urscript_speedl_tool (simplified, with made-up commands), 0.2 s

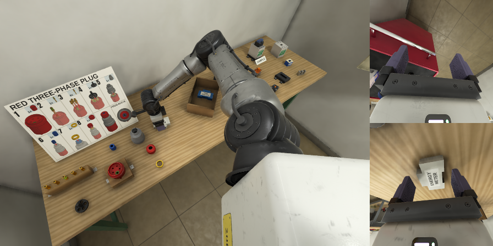R -132 730 481, 10 99 3, -31 0 95, 81. L -270 506 -402, -10 99 11, 62 -2 78, 94. Base. Head -85 57. Camera 767, 0 84 54, 100 0 0

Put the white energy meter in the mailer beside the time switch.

right: speedl(in_tool([-0.004, -0.001, 0.070, 0.00, 0.00, 0.00]), a=5)
right: rq_move(60)
left: speedl(in_tool([0.000, 0.000, 0.000, 0.00, 0.00, 0.00]), a=5)
left: rq_move(0)
set_base([0.000, 0.000, 0.00])
set_head([0.00, 0.00])
